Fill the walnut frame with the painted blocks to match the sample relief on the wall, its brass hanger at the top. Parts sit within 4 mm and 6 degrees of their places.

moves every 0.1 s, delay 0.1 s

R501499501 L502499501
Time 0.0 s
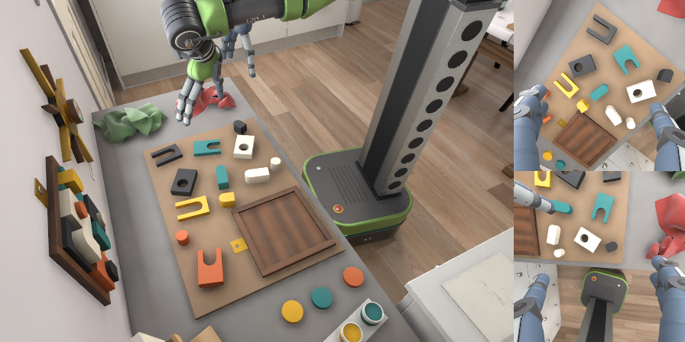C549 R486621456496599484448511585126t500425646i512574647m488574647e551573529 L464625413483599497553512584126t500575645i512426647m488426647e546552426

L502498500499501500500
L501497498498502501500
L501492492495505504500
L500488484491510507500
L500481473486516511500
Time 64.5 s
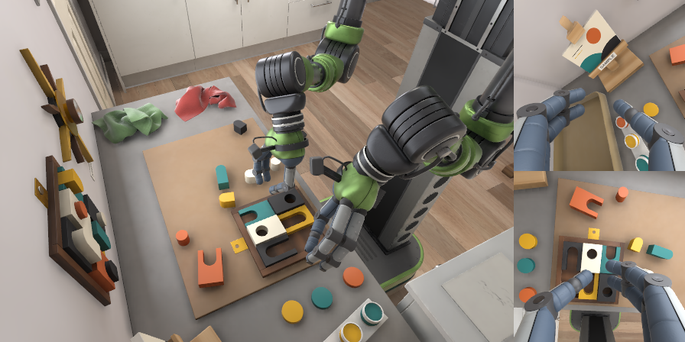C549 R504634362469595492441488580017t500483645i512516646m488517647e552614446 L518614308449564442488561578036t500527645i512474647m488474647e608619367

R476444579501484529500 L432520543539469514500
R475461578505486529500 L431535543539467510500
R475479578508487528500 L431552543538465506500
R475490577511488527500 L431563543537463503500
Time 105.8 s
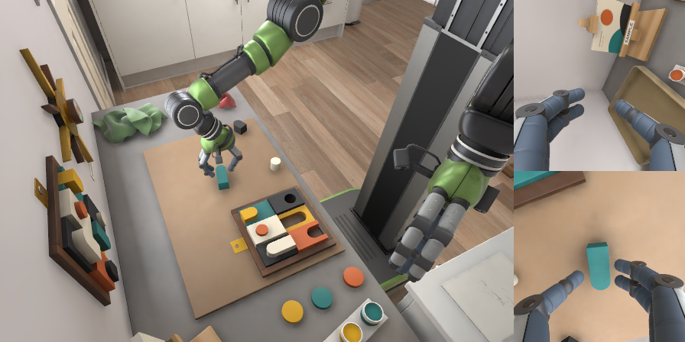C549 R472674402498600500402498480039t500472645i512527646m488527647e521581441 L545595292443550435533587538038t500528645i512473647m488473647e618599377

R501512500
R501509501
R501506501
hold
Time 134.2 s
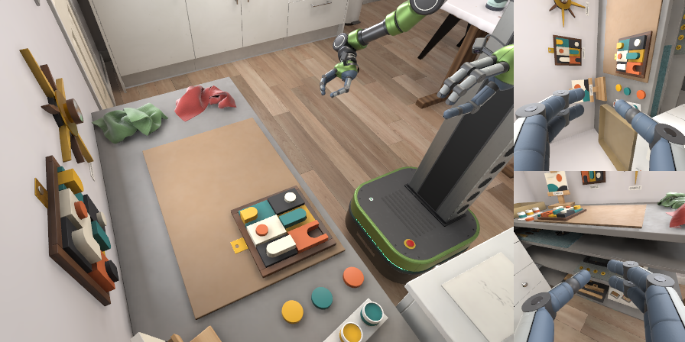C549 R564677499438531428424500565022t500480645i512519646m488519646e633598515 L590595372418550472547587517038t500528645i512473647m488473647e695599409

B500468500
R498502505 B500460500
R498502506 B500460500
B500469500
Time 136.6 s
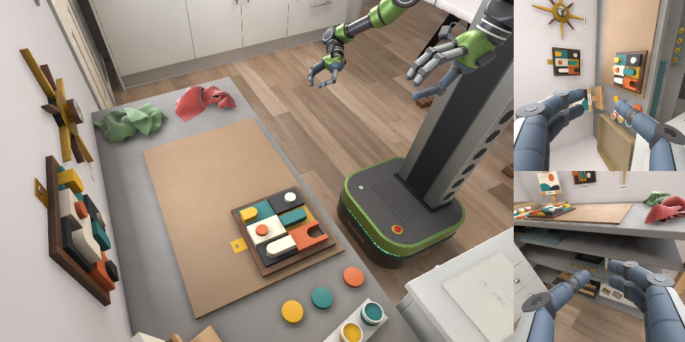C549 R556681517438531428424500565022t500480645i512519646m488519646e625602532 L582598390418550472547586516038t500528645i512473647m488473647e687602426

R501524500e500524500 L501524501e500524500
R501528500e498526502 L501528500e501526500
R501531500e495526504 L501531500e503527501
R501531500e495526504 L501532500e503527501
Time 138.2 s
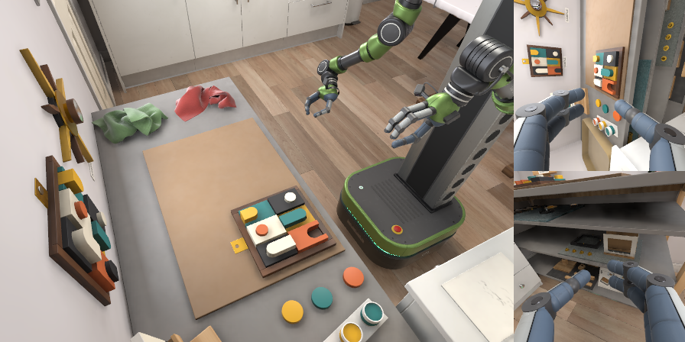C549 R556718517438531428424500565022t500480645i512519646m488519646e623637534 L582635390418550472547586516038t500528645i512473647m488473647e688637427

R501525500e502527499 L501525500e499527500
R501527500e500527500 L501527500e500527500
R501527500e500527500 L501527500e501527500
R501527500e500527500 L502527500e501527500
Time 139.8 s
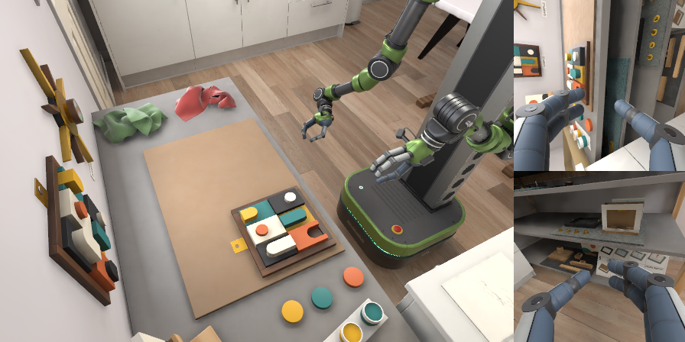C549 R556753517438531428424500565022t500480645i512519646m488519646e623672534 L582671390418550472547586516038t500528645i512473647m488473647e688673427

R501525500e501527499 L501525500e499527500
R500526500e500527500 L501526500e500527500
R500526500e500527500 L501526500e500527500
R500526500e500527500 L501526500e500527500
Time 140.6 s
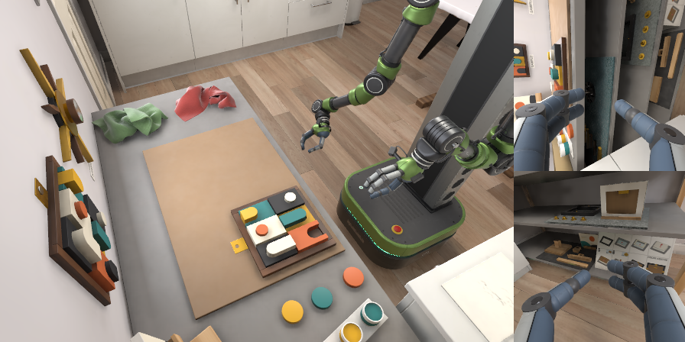C549 R556770517438531428424500565022t500480645i512519646m488519646e623688533 L582687390418550472547587516038t500528645i512473647m488473647e688689427

R500519500e506527495 L501519500e496526499
R500515500e505521496 L501515500e497521499
R500510500e502514498 L501510500e498514499
R501506500e501507500 L501506500e500507500
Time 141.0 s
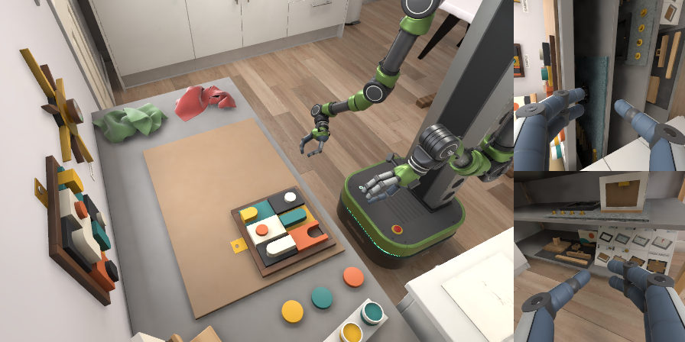C549 R556777517438531428424500565022t500480645i512519646m488519646e625698532 L582694390418550472547586516038t500528645i512473647m488473647e687698426

hold
hold
hold
hold
R500501500 L501501500
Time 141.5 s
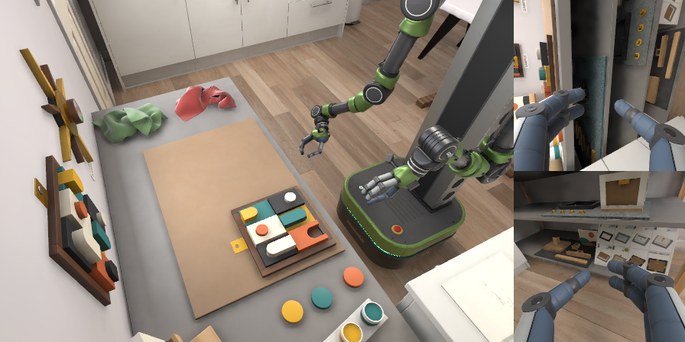C549 R556777517438531428424500565022t500480645i512519646m488519646e625698532 L582695390418550472547586516038t500528645i512473647m488473647e687699426

R500504500e500504500 L501504500e500504500
R501508500e500509500 L501508500e500509500
R501513500e501514500 L501513500e499514500
R501517500e501518500 L501517500e499518500
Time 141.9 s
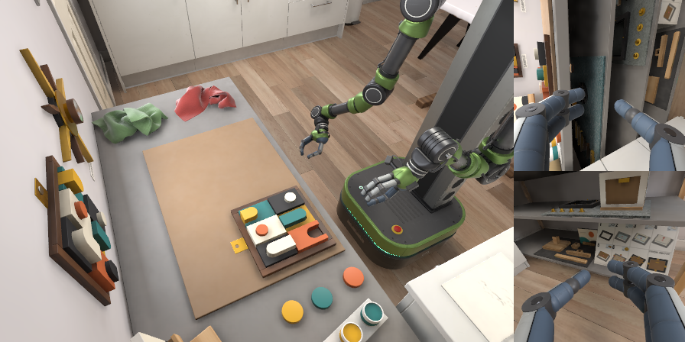C549 R556780517438531428424500565022t500480645i512519646m488519646e625701532 L582697390418550472548586516038t500528645i512473647m488473647e687701426

R500522500e500522500 L500522500e500522500
R500526500e498525501 L500526500e501525500
R500531500e495526504 L501531501e503526501
R501532500e495526504 L501532500e504527501
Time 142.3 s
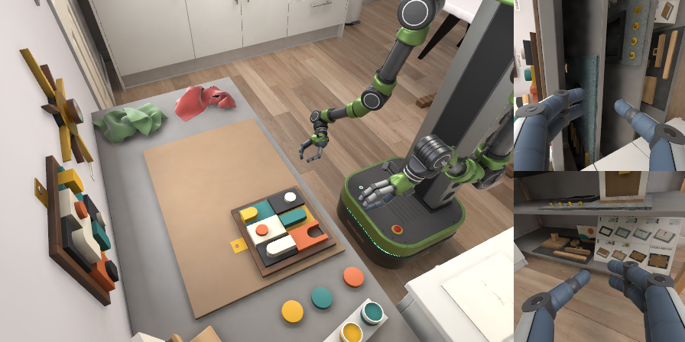C549 R556788517438531428424500565022t500480645i512519646m488519646e624708533 L582705390418550472547586516038t500528645i512473647m488473647e687709427

R501529500e497527502 L501530500e502527501
R500528501e498527502 L501528500e501527500
R500527500e499527501 L501527500e500527500
R500527500e499527501 L501527500e501527500
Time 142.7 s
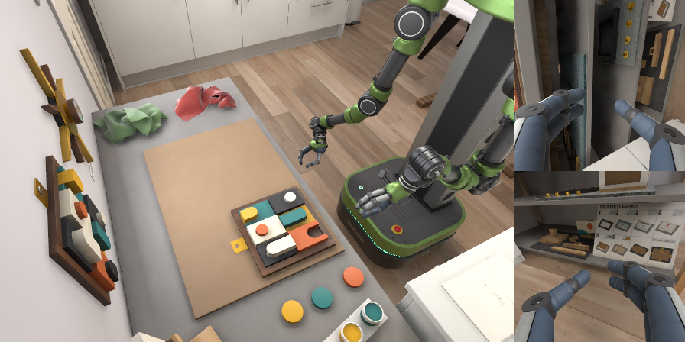C549 R556798517438531428424500565022t500480645i512519646m488519646e623717534 L582715390418550472547586516038t500528645i512473647m488473647e688718427

R501526500e501527499 L501526500e500527500
R501526500e500527500 L501526500e500527500
R501526500e501527499 L501526500e500527500
R500527500e499527500 L501527500e500527500
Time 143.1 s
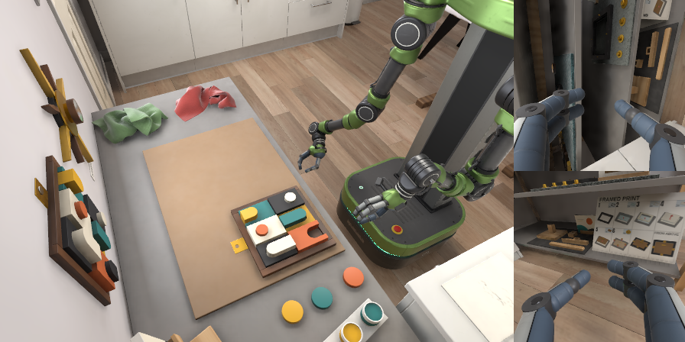C549 R556807517438531428424500565022t500480645i512519646m488519646e623726534 L582724390418550472547586516038t500528645i512473647m488473647e688727427

R500526500e500527500 L501527500e500527500
R500526500e500527500 L501526500e500527500
R500525500e501527499 L501525500e499527500
R500527500e500527500 L501526500e500527500
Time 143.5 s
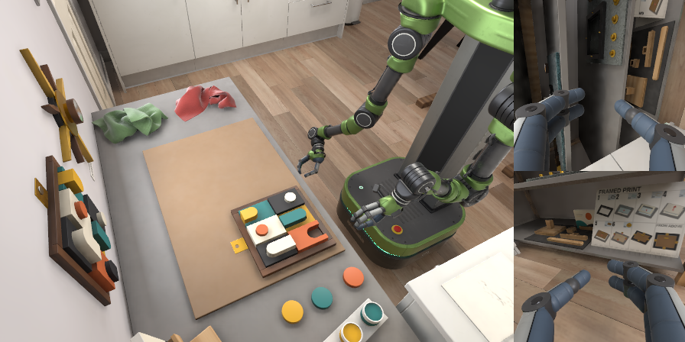C549 R556816517438531428424500565022t500480645i512519646m488519646e623735534 L582733390418550472547586516038t500528645i512473647m488473647e688736427

R500526500e500527500 L500526500e500527500
R501526500e500527500 L500526500e500527500
R501525500e501527499 L500525500e499527500
R501526500e500527500 L501527500e500527500
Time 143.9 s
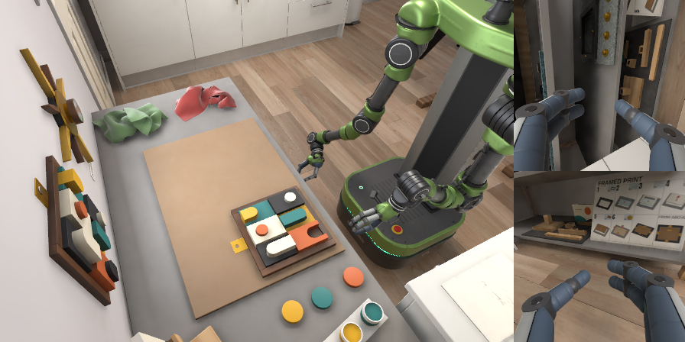C549 R556824517438531428424500565022t500480645i512519646m488519646e623742534 L582741390418550472547587516038t500528645i512473647m488473647e688742427

R500526500e501527500 L501526500e500527500
R500527500e500527500 L501527500e501527500
R500527500e499527500 L501527500e500527500
R500527500e499527501 L501527500e500527500
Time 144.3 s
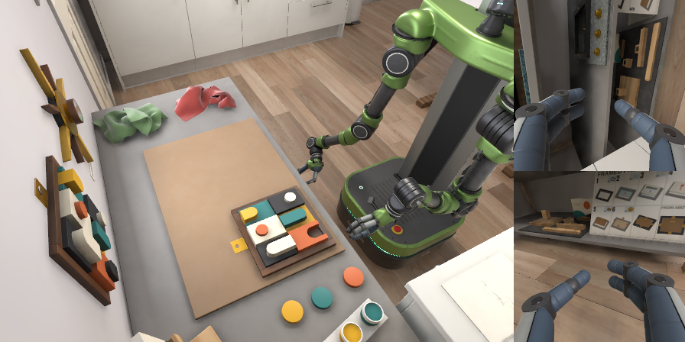C549 R556834517438531428424500565022t500480645i512519646m488519646e623753534 L582751390418550472547587516038t500528645i512473647m488473647e688754427

R500526500e500527500 L501527500e500527500
R500526500e501527500 L501526500e500527500
R500526500e500527500 L500526500e500527500
R501525500e501527499 L500525500e499527500
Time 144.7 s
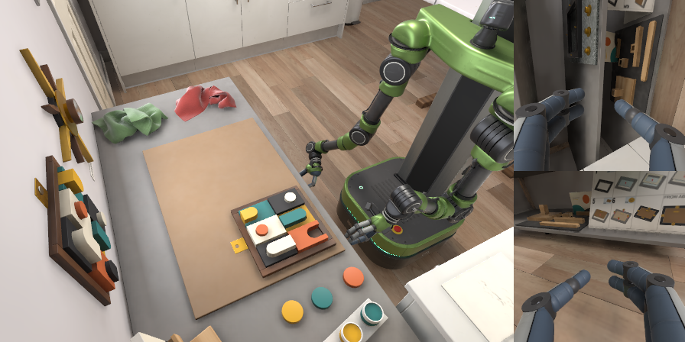C549 R556843517438531428424500565022t500480645i512519646m488519646e623762534 L582760390418550472547586516038t500528645i512473647m488473647e688762427

R500526500e500527500 L500526500e500527500
R500526500e501527499 L501526500e500527500
R500527500e500527500 L501527500e500527500
R500526500e501527499 L501526500e500527500
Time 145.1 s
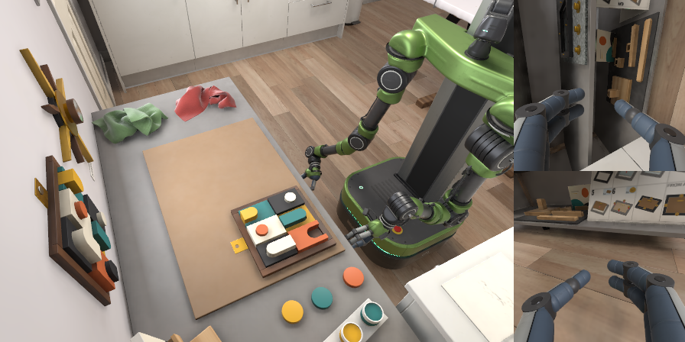C549 R556852517438531428424500565022t500480645i512519646m488519646e623771533 L582769390418550472547587516038t500528645i512473647m488473647e688771427

R501523500e503528497 L501523500e498527499
R500519500e507528495 L500519500e496527498
R500514500e506522496 L500514500e496521499
R500509500e503514498 L500509500e498513499
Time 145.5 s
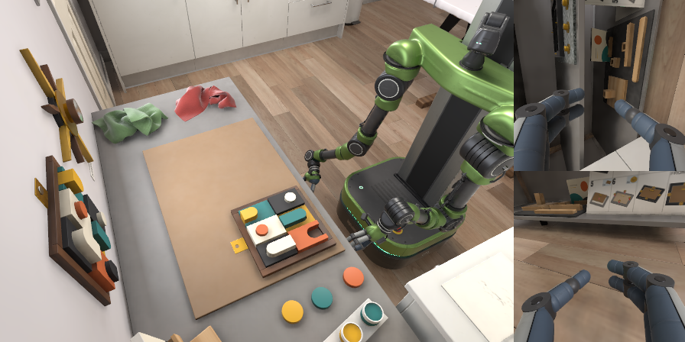C549 R556859517438531428424500565022t500480645i512519646m488519646e625779532 L582776390418550472547586516038t500528645i512473647m488473647e687780426

Re501506500
hold
hold
hold
R500501500 L501502500
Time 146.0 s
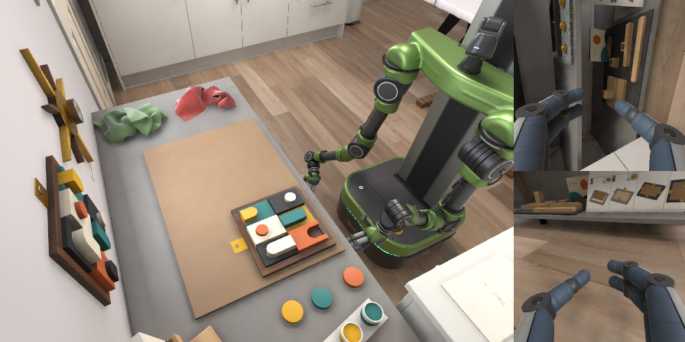C549 R556860517438531428424500565022t500480645i512519646m488519646e625781532 L582777390418550472547586516038t500528645i512473647m488473647e687782426

R500507500e499507501 L501507500e501507500
R500515500e500515500 L501515500e500515500
R500522500e500523500 L500522500e500523500
R500523500e501525499 L500523500e499525500
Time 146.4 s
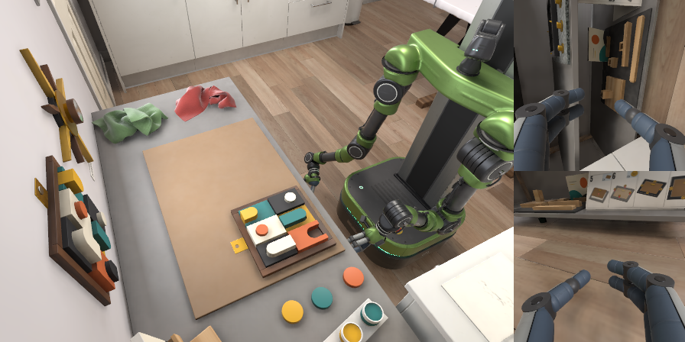C549 R556863517438531428424500565022t500480645i512519646m488519646e625783532 L582780390418550472548586516038t500528645i512473647m488473647e687783426

R500518500e501520499 L500518500e499520500
hold
hold
hold
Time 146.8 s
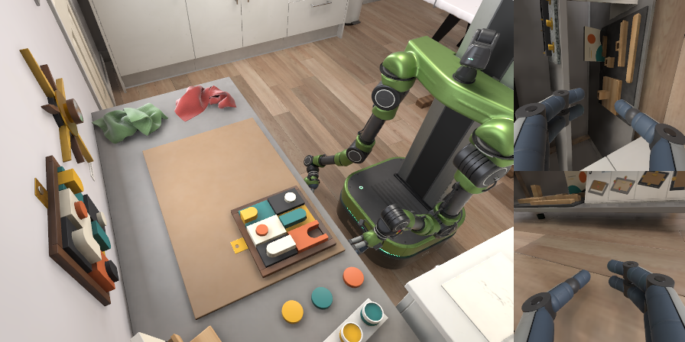C549 R556868517438531428424500565022t500480645i512519646m488519646e625790532 L582785390418550472547587516038t500528645i512473647m488473647e687790426

hold
L499502501501499501500t500505500i500495500m500495500
L497503500503497502500
L490508497509491504500
L482514493515485506500
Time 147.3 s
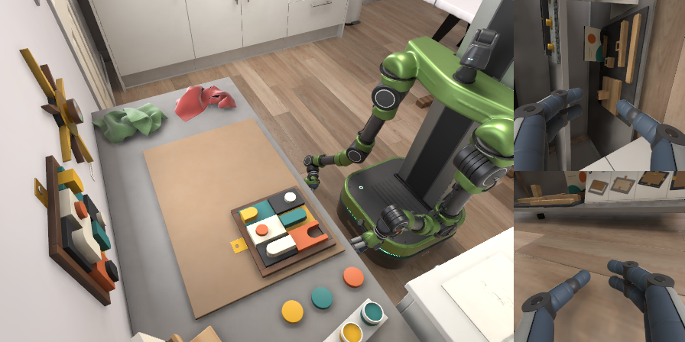C549 R556868517438531428424500565022t500480645i512519646m488519646e625790532 L581786390418550471546587519045t500532645i512469647m488469647e687790426

L475522489522478508500
L472528487527473509500
L473533486531470509500
L475535486533468508500
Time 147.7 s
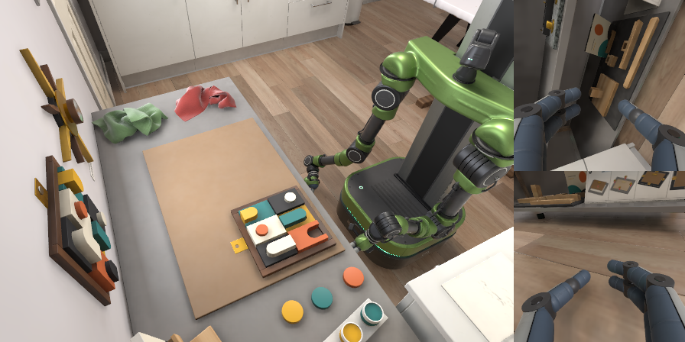C549 R556869517438531428424500565022t500480645i512519646m488519646e625790532 L573794386422551464530581550047t500533645i512468647m488468647e682790425

L478537488534468506500
L480538489535468505500
L482538490535468503500
L483538491535467502500
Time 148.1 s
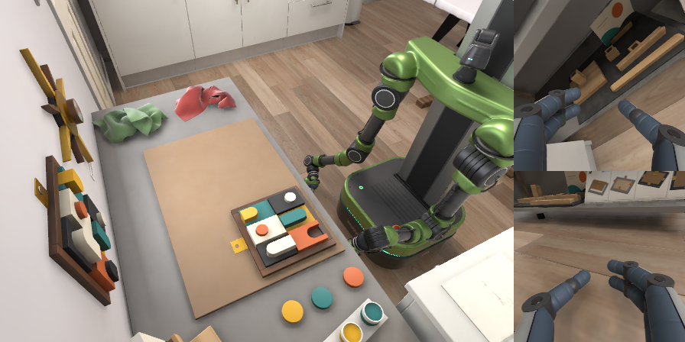C549 R556869517438531428424500565022t500480645i512519646m488519646e625790532 L565806382433561458500556583047t500533645i512468647m488468647e677790423

L484538492535467500500
L485538493535468500500
L485537494534468499500
L484535494534468498500
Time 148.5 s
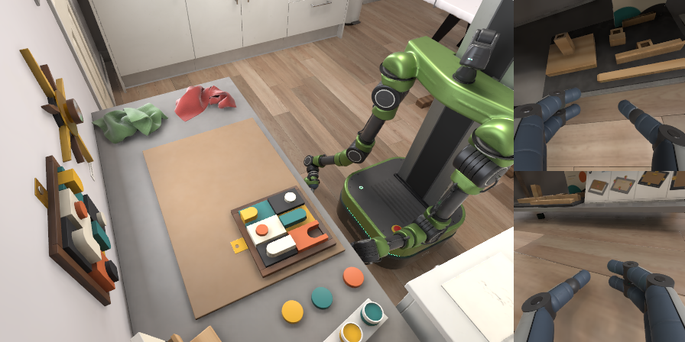C549 R556869517438531428424500565022t500480645i512519646m488519646e625790532 L560820379448577464466520592047t500533645i512468647m488468647e671790419

L483534494534467498500
L483533493534467497500
L482531493533467497500
L480529492533466497500
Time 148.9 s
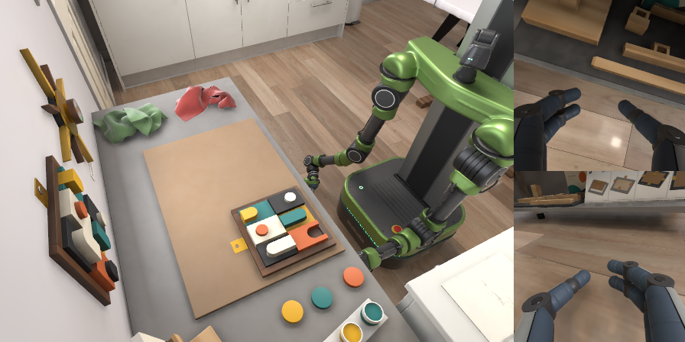C549 R556869517438531428424500565022t500480645i512519646m488519646e625790532 L555832378462590480434488574047t500533645i512468647m488468647e663788415

L479526491533466497500
L477524490533466497500
L476522489532466497500
L475520487531465497500
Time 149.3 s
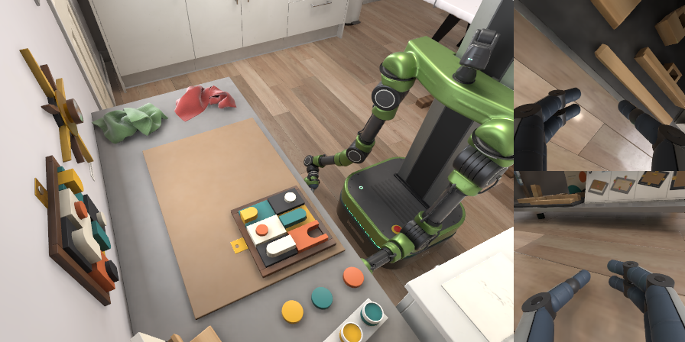C549 R556869517438531428424500565022t500480645i512519646m488519646e625790532 L548841375469595502411470535047t500533645i512468647m488468647e654785409

L475517485531465498500
L475513484530465499500
L477510484527469500500
L480507486522473500500
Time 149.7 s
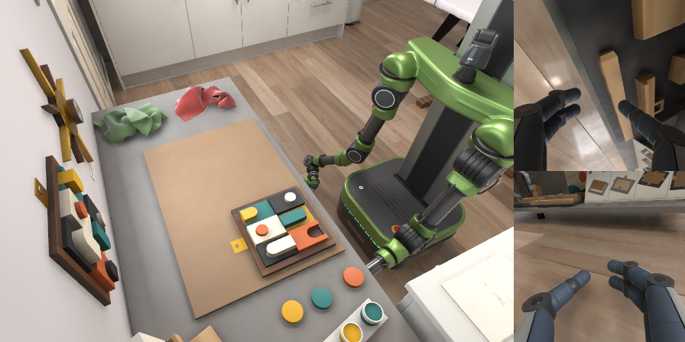C549 R556869517438531428424500565022t500480645i512519646m488519646e625790532 L539847371467591523406469486047t500533645i512468647m488468647e646781403

L486504489515481500500
L491502493509488500500
hold
hold
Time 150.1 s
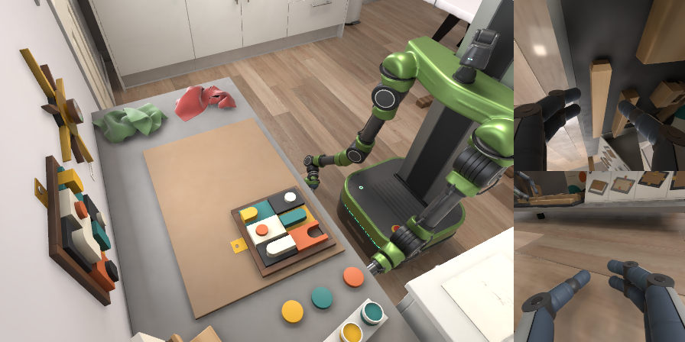C549 R556869517438531428424500565022t500480645i512519646m488519646e625790532 L535848368461587531411474461047t500533645i512468647m488468647e642779400

L500499500501499500500
hold
hold
hold
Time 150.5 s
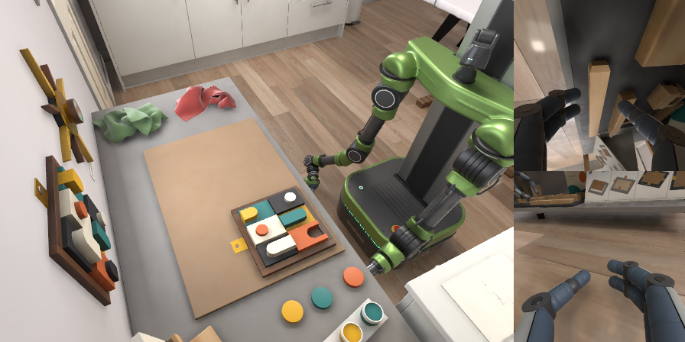C549 R556869517438531428424500565022t500480645i512519646m488519646e625790532 L534848367461586532412475460047t500533645i512468647m488468647e642779400

L499501501499500499500
L497504502498500496500
L496508503497499493500
L495511503496499489500
L495513503495499488500
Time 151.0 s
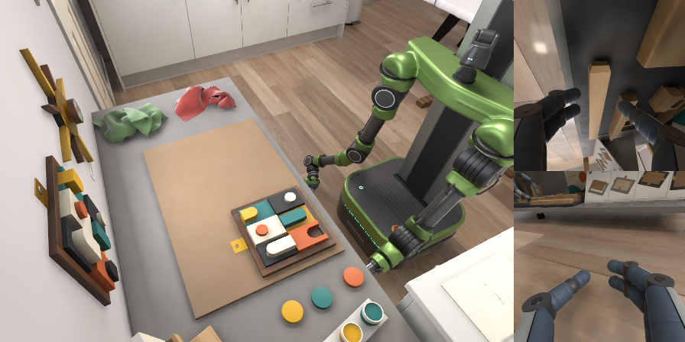C549 R556869517438531428424500565022t500480645i512519646m488519646e625790532 L533850368465589530411478460047t500533645i512468647m488468647e639777400

L495512503495499488500
L497511503496499490500
L497508502497499492500
L498506501497499495500
